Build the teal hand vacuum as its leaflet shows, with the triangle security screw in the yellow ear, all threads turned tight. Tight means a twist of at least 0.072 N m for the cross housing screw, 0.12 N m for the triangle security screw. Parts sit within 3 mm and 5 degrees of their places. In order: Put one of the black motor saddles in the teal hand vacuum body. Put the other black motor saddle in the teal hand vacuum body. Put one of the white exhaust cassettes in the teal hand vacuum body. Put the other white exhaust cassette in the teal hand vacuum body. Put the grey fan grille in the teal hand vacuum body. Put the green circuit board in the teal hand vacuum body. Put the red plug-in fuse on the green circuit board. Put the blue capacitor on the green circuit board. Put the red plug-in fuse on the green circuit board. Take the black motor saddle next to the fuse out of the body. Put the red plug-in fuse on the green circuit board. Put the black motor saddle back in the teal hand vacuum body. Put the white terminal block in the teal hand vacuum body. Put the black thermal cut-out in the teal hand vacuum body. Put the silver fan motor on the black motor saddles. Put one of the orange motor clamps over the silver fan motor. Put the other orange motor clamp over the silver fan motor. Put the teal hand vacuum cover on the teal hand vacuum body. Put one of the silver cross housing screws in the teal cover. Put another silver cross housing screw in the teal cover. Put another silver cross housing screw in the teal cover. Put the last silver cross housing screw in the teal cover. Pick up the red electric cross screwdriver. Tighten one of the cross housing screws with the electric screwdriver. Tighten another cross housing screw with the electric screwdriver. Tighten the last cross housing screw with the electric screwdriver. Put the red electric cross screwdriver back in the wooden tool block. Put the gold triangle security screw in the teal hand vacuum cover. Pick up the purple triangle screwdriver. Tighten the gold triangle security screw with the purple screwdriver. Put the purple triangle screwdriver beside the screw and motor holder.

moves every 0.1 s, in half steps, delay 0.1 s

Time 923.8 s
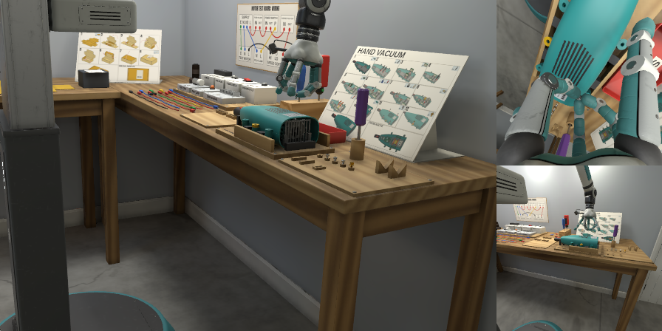C516 R532551603485598487599515494006t500490633i604466637m506509632r493509633l395466636e469419604

R480522575489552498500
R483528562489544498500
R485532547489534498500
R489534533494526499500
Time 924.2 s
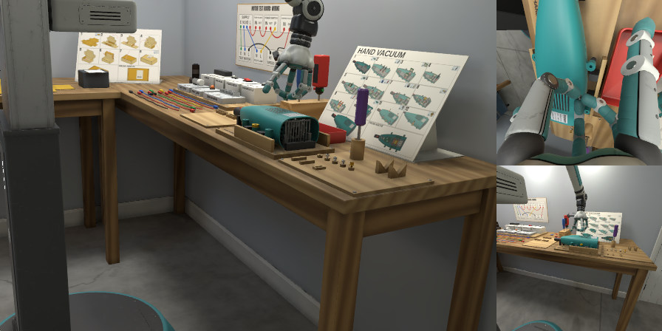C516 R528557619480597484590511457006t500490633i604466637m506509632r493509633l396466636e470425612

R494530517497518498500
R497522505498512499500
R497512501498506499500
R500502500
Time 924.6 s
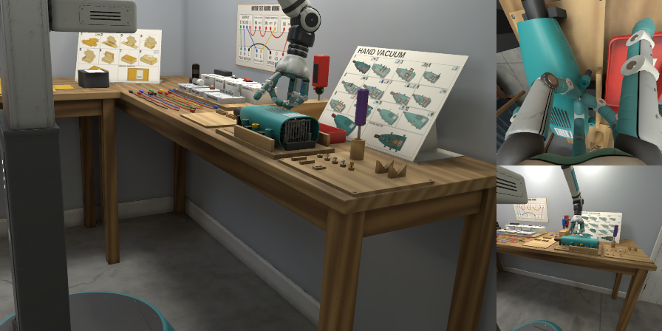C516 R527563622479596483584509446006t500490633i604466637m506509632r493509633l396466636e472429614

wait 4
R499498497
hold
hold
R501508503
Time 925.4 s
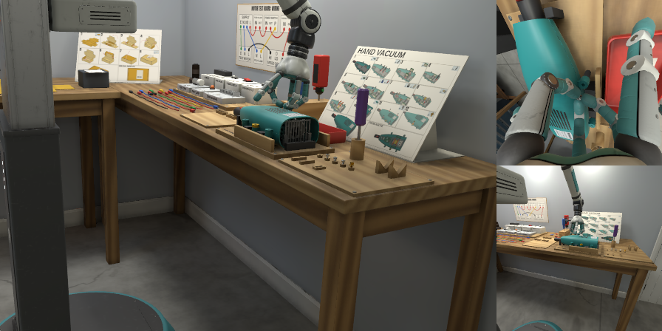C516 R527563622479596483584508446006t500490633i604466637m506509632r493509633l396466636e472429614

R501516506
R500516504
R499512502
R498508499m500499500l501500501
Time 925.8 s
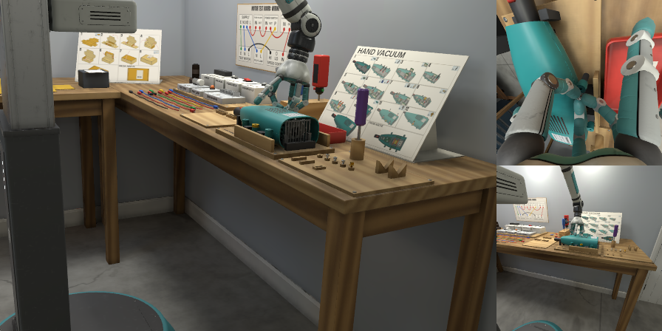C516 R528566623479596483584508446006t500490633i604466637m506509632r493509633l396466636e473432615

R498506499
R498504499
R498504499
R498504499
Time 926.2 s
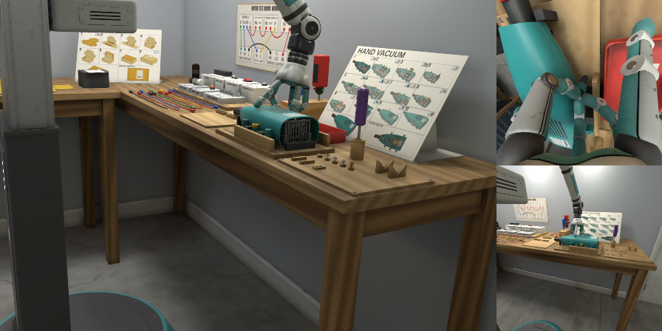C516 R528568623479596483584508446006t500490633i604466637m507509633r493509633l396466637e474433615

R498504499
hold
R498502499
hold
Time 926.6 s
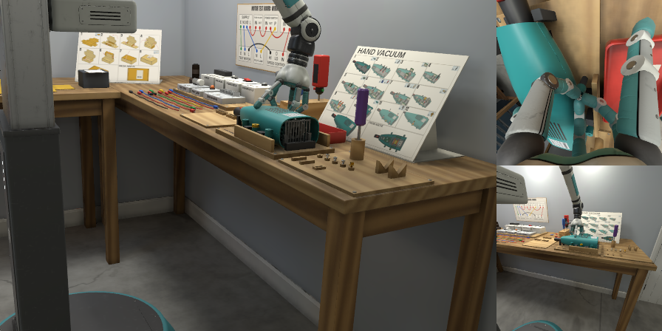C516 R528569623479596483584508446006t500490633i604466637m507509633r493509633l395466636e474433616

hold
hold
Rt500501499i502499499r500500499l501500501
R499500497t500500501i501500500m500499500r500499500l500500501
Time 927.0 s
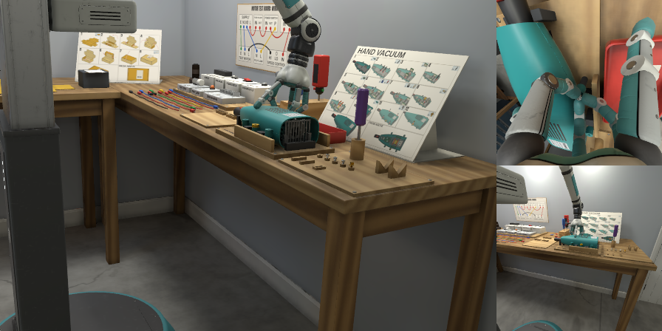C516 R528569623479596482584509446006t500490633i605466636m507509633r493510633l394465635e474434616

Rt500499500m500501500r500501500
Rt500499500m501501500r500501500
Rt500499499i499500501m501502500r499501500l503501502
Rt500498500r499501500l504501503
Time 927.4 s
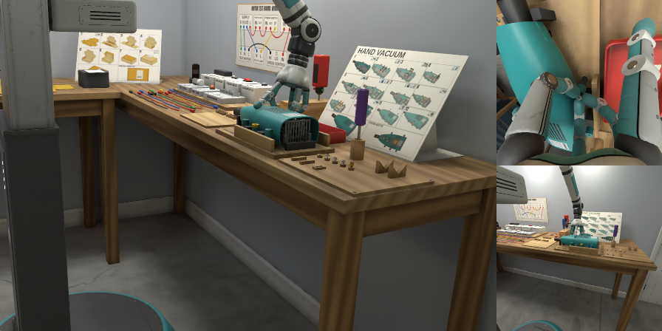C516 R528569623479596483584509446009t500488633i604466637m508510633r493511633l394465635e474434615

Rt500497500m502502500r498502500l504502503
Rl499500499
Rr499501500l505502503
Rl498500498
R502500501
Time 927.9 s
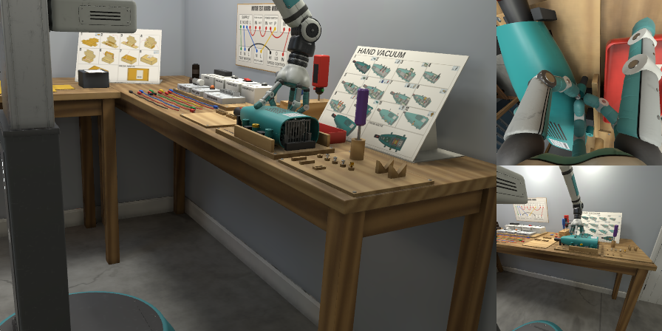C516 R528569623479596482584509446014t500486633i604466637m510512633r491512633l396466637e474434616

R507500504l498500497
R511500509l498500497
R513500510503498499500l499500497
R510502506
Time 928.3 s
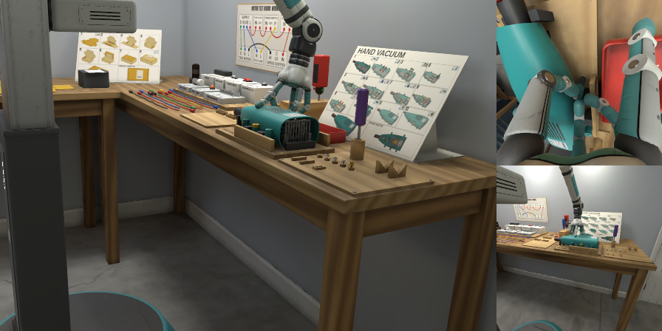C516 R529569625479596482584509446014t500486633i604466637m510512633r491512633l394465635e475435616

Rl503501500
Rl501500499
Rl502501501
Rl502501502
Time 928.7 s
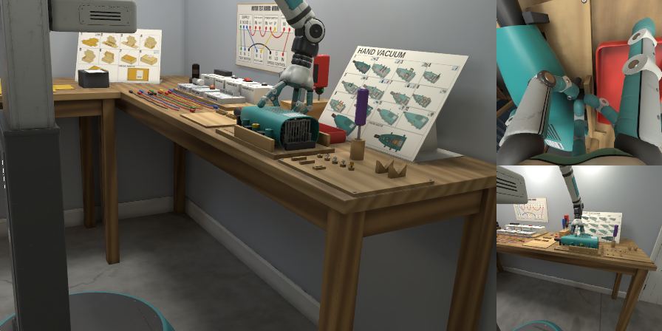C516 R530569625479596483584509447014t500486633i604466637m510512633r491512633l393465632e475436616

Rt500504500i508497492m497497500r502497500l495499497
Rt500503498i508497493m497498498r502498498
Rt500510492i505498496m493492493r506492493l497499499
Rt500517485i496502503m489486486r510486487l502500502
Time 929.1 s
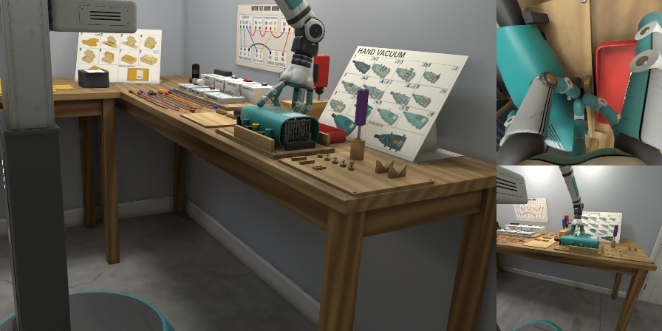C516 R531570625479596483584509447007t500490631i611464631m507509631r493510631l388464629e475436616

R497498498t500499502i502500498m500500501r500500502l499500500
R495500497t500497503i502499498m499501501r500502502l499500500
Rt500497503i499500501m500502502r500503502l504501504
R498498496t500497503i502499498m499502502r500502502l500500499
